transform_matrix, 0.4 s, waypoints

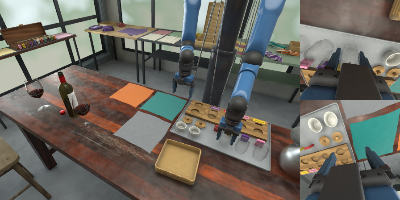R 459 -43 175, 0 0 -100, 0 -100 0, 94. L 542 259 51, 0 0 -100, 10 -99 0, 57. Base. Camera 1229 299 724, -65 -49 -59, -60 80 -1
right matrix: 1.000 0.000 -0.001 0.459 0.000 -1.000 0.000 -0.043 -0.001 0.000 -1.000 0.175; gripper: 0.094
left matrix: 0.995 0.104 0.000 0.542 0.104 -0.995 0.001 0.259 0.000 -0.001 -1.000 0.051; gripper: 0.057
base: 0.000 0.000 0.000

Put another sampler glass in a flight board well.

right matrix: 1.000 0.000 0.000 0.459 0.000 -1.000 0.000 -0.043 0.000 0.000 -1.000 0.175
left matrix: 0.995 0.104 -0.002 0.530 0.104 -0.995 0.001 0.256 -0.002 -0.001 -1.000 0.097; gripper: 0.052
